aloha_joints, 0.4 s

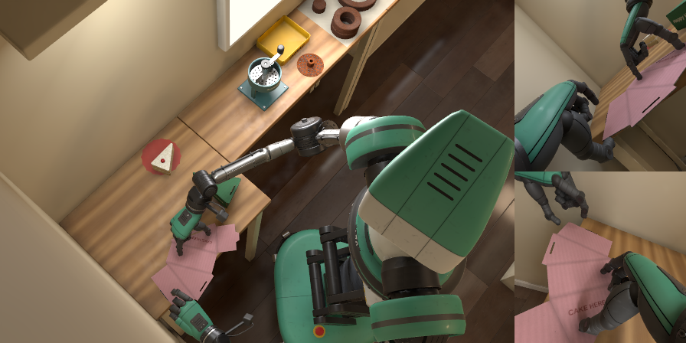R joints 29 27 -32 84 58 -58 -10, 517 -100 15, -15 25 -96, 83 56 2, 61, tips 17 -7 123, 15 94 126, 6 43 75, -10 40 67, -22 39 60. L joints 40 42 -68 82 -3 10 49, 556 75 29, 47 -41 -78, -47 63 -61, 41, tips 15 -8 117, 15 -86 118, 6 -43 74, -10 -40 66, -22 -39 59. Torso joints 327. Base. Camera 426 299 1635, -7 -35 -93, -100 8 4
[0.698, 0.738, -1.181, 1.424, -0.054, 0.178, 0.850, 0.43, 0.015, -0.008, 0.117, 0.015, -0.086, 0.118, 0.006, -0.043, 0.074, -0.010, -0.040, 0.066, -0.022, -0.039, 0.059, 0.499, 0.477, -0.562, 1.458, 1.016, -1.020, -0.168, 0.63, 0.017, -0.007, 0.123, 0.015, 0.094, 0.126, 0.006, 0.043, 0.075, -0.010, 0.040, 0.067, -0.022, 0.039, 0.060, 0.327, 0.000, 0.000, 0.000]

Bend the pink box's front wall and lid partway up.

[0.708, 0.647, -1.184, 1.302, -0.064, 0.213, 0.832, 0.43, 0.015, -0.008, 0.117, 0.015, -0.086, 0.118, 0.006, -0.043, 0.074, -0.010, -0.040, 0.066, -0.022, -0.039, 0.059, 0.493, 0.474, -0.565, 1.450, 1.014, -1.014, -0.170, 0.47, 0.018, -0.005, 0.124, 0.015, 0.089, 0.127, 0.006, 0.043, 0.075, -0.010, 0.040, 0.067, -0.021, 0.039, 0.060, 0.327, 0.000, 0.000, 0.000]
